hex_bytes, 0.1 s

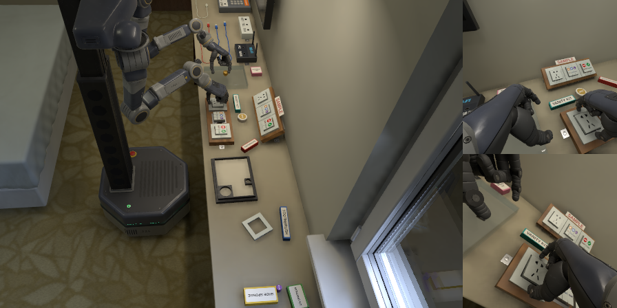R 7 1277 1382, 1 100 2, 99 -1 11, 40, tips 14 8 124, 15 84 125, 6 43 74, -10 40 66, -22 39 60. L 17 1201 1516, 6 85 -53, -99 0 -11, 40, tips 15 -9 125, 15 -84 125, 6 -44 74, -10 -40 66, -21 -39 60. Base. Camera 1327, 4 77 64, 100 -6 0

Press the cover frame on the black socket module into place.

80080080080080080095D80080080080080080080080080080080080080080080080080080080080080095B800800800800800800800800800800800800800800800800800800
